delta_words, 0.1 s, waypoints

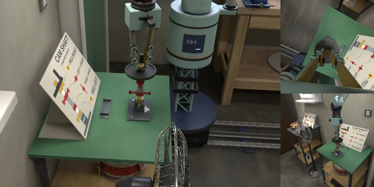R 25 729 1219, 0 100 0, -96 0 -27, 29. Camera 979, 2 59 81, 100 -3 0

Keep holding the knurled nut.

R up 1 cw 37 close 6
